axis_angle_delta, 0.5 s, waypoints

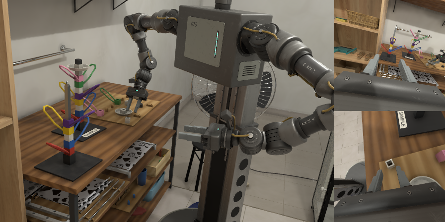R 169 -465 71, 54 36 -76, 56 -83 0, 37. L 379 236 267, 57 -82 -8, -82 -57 0, 54. Base. Camera 1026 981 703, -57 -75 -35, -81 58 8

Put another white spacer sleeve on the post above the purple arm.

right position: 2.9 1.4 -3.7; rotation: 0.00 -0.02 1.00 13.9
left position: 0.0 0.0 0.0
base: 0.0 0.0 0.0
